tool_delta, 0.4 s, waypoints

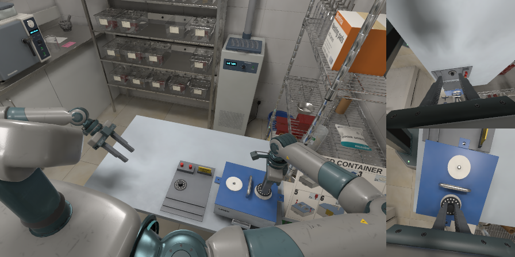R 313 789 501, 0 100 0, 25 0 97, 20. L -280 754 645, 69 70 -18, 25 0 97, 50. Base. Camera 912, 1 68 74, 100 -2 0

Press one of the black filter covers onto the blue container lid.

R500500504500500500492 L500500500 B500500500
